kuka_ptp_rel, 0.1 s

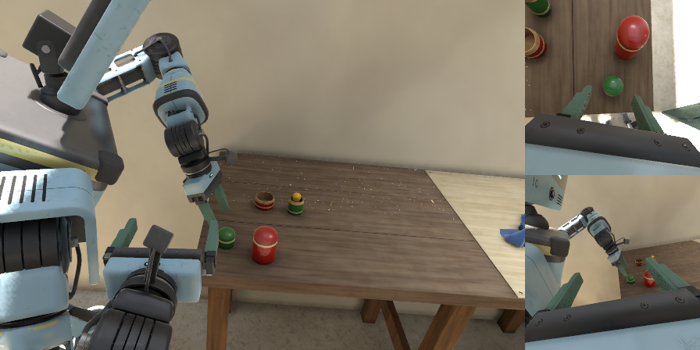R joints 27 37 64 143 -45 83 -20, 265 -296 286, 41 91 -7, 91 -41 6, 110. L joints 144 14 -109 120 78 -59 -106, 431 -36 88, 34 -26 -91, -61 -79 0, 70. Torso joints 353. Base. Camera 179 -729 647, 40 76 -51, 91 -41 10

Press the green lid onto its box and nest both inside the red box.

R: PTP_REL {A1 -0.01, A2 -0.03, A3 0.04, A4 -0.04, A5 0.03, A6 0.05, A7 -0.03}
L: PTP_REL {A1 -0.01, A2 -0.14, A3 0.03, A4 0.08, A5 -0.08, A6 -0.07, A7 0.23}
